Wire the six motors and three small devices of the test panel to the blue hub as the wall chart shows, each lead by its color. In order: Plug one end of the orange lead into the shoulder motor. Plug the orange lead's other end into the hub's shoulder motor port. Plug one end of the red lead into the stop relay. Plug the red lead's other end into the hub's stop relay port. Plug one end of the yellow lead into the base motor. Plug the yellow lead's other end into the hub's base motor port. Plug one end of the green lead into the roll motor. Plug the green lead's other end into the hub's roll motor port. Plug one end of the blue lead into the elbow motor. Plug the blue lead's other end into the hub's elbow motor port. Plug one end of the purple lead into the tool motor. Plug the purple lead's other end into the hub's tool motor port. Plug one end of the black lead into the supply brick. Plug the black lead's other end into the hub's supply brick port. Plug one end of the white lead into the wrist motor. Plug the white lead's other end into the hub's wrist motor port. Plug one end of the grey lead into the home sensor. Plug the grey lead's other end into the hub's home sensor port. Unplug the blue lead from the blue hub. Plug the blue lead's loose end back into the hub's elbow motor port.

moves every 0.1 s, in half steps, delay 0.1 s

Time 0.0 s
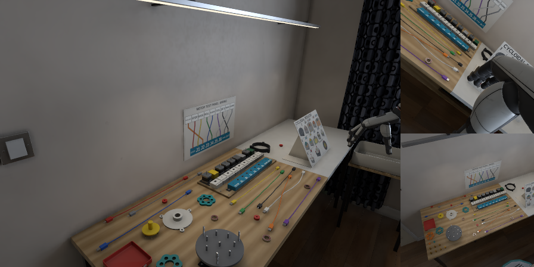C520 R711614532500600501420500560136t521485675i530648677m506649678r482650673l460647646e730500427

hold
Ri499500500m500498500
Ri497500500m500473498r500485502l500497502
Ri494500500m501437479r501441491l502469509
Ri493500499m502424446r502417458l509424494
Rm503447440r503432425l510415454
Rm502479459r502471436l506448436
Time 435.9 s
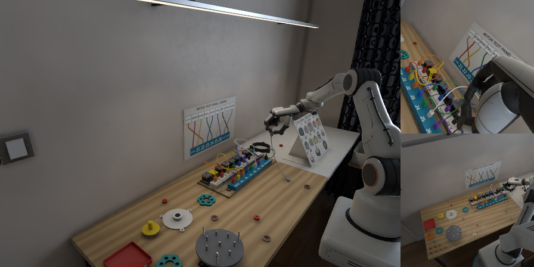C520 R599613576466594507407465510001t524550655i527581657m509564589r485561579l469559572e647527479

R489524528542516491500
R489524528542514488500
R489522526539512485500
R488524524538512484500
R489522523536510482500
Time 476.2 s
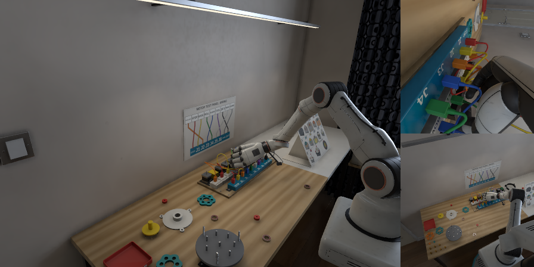C520 R546654564438555556432497427003t524549655i526584656m509562603r486557592l470556583e625540487

R540460461t500498499
R552450452m500500501
R557444450503500500500t501501499
R556446451503498497500i500499500
R542476468
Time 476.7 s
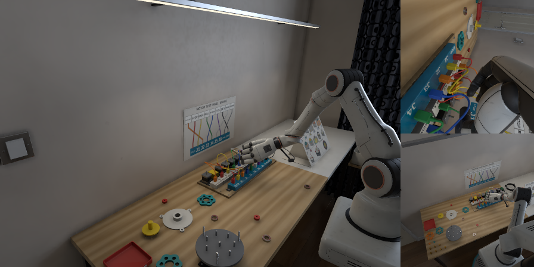C520 R558644554438554557431498427013t524542655i524591656m509562605r486557594l469556585e631527478

R530510490500496497500
R516528504
R507524507499496499500
R503512503
hold
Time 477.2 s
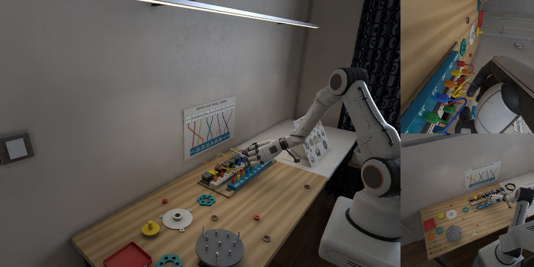C520 R565645551437555555434499425013t525542654i525591657m509562605r486557594l469556585e634526478

Rt500501500
hold
R500500500
R496508504501500499500t500500501
R492518506
R492522506
R494520506503502500500
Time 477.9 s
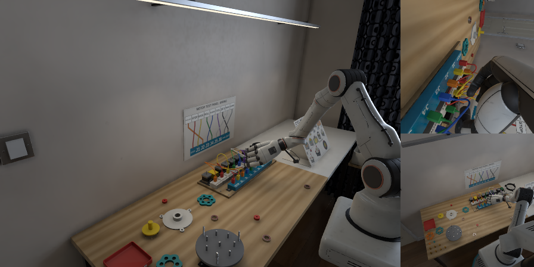C520 R564647552437555555434500425012t525543655i525591657m509562605r486557594l469556585e634528479

Rt500500499
R500502497
hold
hold
Rt500502500i500497500
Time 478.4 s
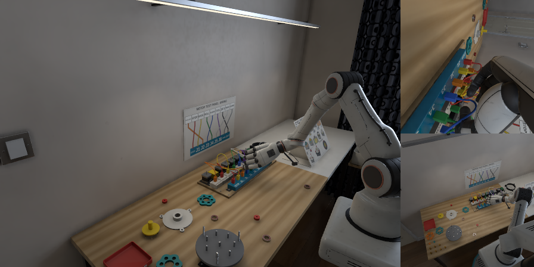C520 R563650553438554556433501426012t524543654i525591657m509562605r486557594l469556585e633530481

Rt500505500i501495500
Ri501495500
hold
Rt500502499i500496498m500500499r500500499l501500499
Rt500499500i500499500m499500500r500500501l501500500
Rt500499499i500498499r500499500
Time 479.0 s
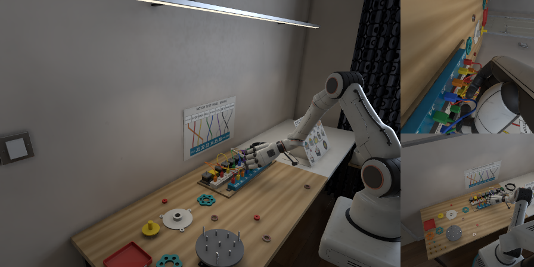C520 R563650553438554556433501425004t525548654i525584656m509562605r486557593l470556584e633530481

Rt501504498i501494498m500500496r500500496l500500497
Rt500501501i500501501m500500501r499500500l500499500
Rr500500501l500500501
R501500499
R500508497499500501500
R500514497497502503500
